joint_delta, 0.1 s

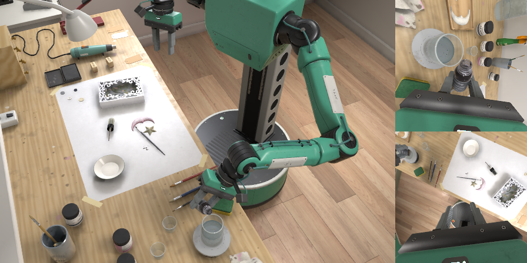R joints 131 27 -100 106 -60 80 -115, 495 -31 1176, 17 13 -98, 20 -97 -9, 44. L joints 54 49 -41 91 62 -71 -102, 743 343 928, 58 -24 -78, 57 -57 60, 35. Torso joints 569. Camera 1183 724 1915, -50 -44 -75, -67 75 0

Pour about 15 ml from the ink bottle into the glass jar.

R479503505537449440494500 L491497534466587506486498
